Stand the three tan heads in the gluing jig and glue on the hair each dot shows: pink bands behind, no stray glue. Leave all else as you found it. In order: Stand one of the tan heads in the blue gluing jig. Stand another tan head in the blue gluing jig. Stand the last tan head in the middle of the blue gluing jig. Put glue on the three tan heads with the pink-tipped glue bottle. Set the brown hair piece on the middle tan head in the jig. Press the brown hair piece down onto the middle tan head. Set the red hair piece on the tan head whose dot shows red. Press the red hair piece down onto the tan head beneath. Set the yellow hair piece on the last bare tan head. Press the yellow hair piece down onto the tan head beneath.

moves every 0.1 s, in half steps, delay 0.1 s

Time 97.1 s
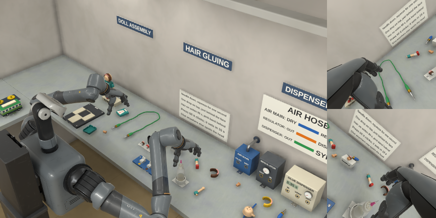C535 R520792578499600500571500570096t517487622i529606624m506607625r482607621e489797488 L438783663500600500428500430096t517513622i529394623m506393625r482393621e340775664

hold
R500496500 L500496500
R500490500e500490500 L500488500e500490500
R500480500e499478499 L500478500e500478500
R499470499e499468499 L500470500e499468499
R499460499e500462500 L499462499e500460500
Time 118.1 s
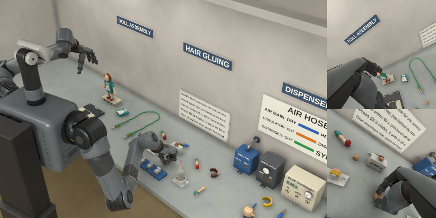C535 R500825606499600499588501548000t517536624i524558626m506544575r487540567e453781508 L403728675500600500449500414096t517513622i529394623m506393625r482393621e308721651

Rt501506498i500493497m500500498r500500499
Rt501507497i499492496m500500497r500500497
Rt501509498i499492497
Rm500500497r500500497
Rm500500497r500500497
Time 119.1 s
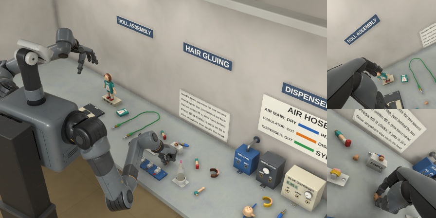C535 R500824606499600499588502548000t516537624i524556625m506544568r487541560e454781508 L403728675500600500449500414096t517513622i529394623m506393625r482393621e308721651

R491430501500488500500m500501498r500501499
R478438502500470500500
R464458503500450500500
R459478502501440502500
R457490503501438502500
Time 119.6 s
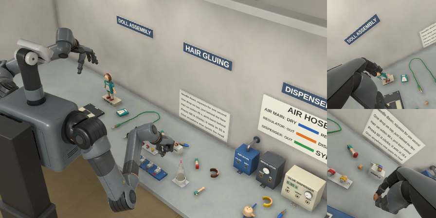C535 R495810607499600499571501570000t516537624i524556625m506545565r487542558e459777503 L403728675500600500449500414096t517513622i529394623m506393625r482393621e308721651

R457496503501438502500e540464466
R455498504501438502500
R457500503499438503500
R457498503499438503500t503507498
R458496505501440502500
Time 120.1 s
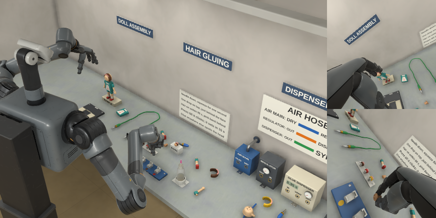C535 R483809608499600498521502598000t516537624i524556625m506545565r487542558e471767496 L403728675500600500449500414096t517513622i529394623m506393625r482393621e308721651

R458498505501440502500
R462502502501442502500
R466508502502448503500
R476522503499462503500
R485534502499476503500
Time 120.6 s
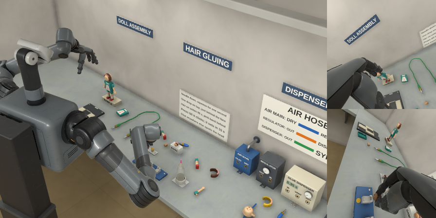C535 R472809609499600499469500595000t517537624i524556625m506545565r487542558e480759499 L403728675500600500449500414096t517513622i529394623m506393625r482393621e308721651

R493532500
R497522499500498500500
R500512500
hold
hold
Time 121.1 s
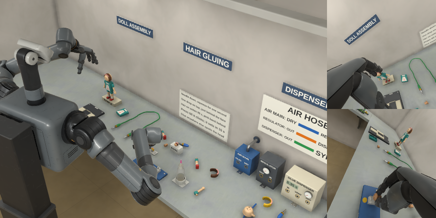C535 R471816609498600499463501593000t517537624i524556625m506545565r487542558e480760500 L403728675500600500449500414096t517513622i529394623m506393625r482393621e308721651

hold
R501504502500496500500
R502508503502494499500
R502510503502494499500
R501510502
R501512502
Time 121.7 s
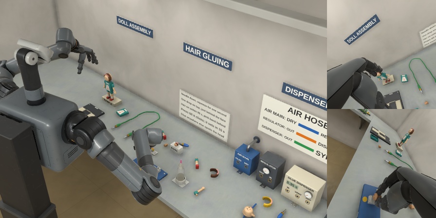C535 R471817610499600499459500591000t517537624i524556625m506545565r487542558e481760501 L403728675500600500449500414096t517513622i529394623m506393625r482393621e308721651

R500512500
R500506500
hold
hold
Rt502506498i499494498
Rt501502499i500498499
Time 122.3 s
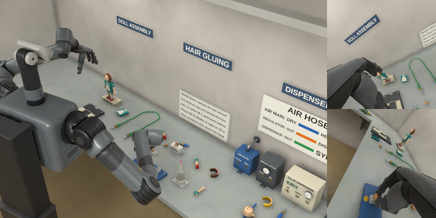C535 R471819610499600500459500591000t517536624i524556625m506545565r487542558e480761501 L403728675500600500449500414096t517513622i529394623m506393625r482393621e308721651

Rt500499500i500501500
Rt500499500i500502500
Rt500499500i500503500
Rt500498500i500503500
Rt501495500i501507501m500500501r500500501
